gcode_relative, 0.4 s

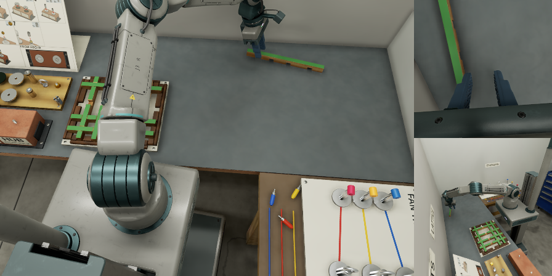R 656 -241 936, -6 -29 -96, -98 22 0, 31. Base. Camera -123 -218 1762, 45 10 -89, 19 -98 -2

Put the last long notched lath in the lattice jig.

G91 G1 X32.8 Y-52.9 Z-15.8 A-1.0 B0.4 C4.8 S31.0
